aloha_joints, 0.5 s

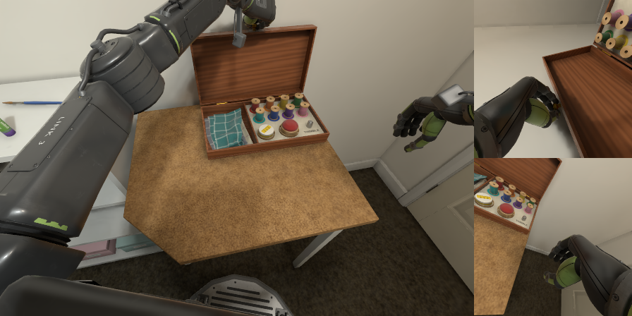R joints 102 75 -92 117 -106 68 -140, 472 -317 175, 1 0 -100, 100 9 1, 30, tips 15 24 125, 21 69 125, 4 69 125, -12 70 122, -28 71 109. L joints 95 4 -72 31 74 -43 -61, 794 63 277, 74 27 -61, -34 94 0, 6, tips 14 -33 124, 21 -58 126, 4 -51 124, -13 -50 122, -27 -52 109. Torso joints 332. Base. Head 9 52. Camera 97 10 514, 61 9 -79, 15 -99 0
[1.662, 0.071, -1.265, 0.545, 1.284, -0.751, -1.065, 0.06, 0.014, -0.033, 0.124, 0.021, -0.058, 0.126, 0.004, -0.051, 0.124, -0.013, -0.050, 0.122, -0.027, -0.052, 0.109, 1.783, 1.314, -1.601, 2.045, -1.852, 1.185, -2.436, 0.31, 0.015, 0.024, 0.125, 0.021, 0.069, 0.125, 0.004, 0.069, 0.125, -0.012, 0.070, 0.122, -0.028, 0.071, 0.109, 0.332, 0.000, 0.000, 0.000, 0.151, 0.901]

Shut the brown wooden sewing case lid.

[1.659, 0.133, -1.301, 0.703, 1.210, -0.763, -0.914, 0.00, 0.016, -0.049, 0.119, 0.021, -0.047, 0.122, 0.004, -0.049, 0.124, -0.013, -0.050, 0.122, -0.027, -0.051, 0.109, 1.783, 1.315, -1.601, 2.046, -1.851, 1.185, -2.436, 0.31, 0.015, 0.024, 0.125, 0.021, 0.069, 0.125, 0.004, 0.069, 0.125, -0.012, 0.070, 0.122, -0.028, 0.072, 0.109, 0.332, 0.000, 0.000, 0.000, 0.151, 0.901]
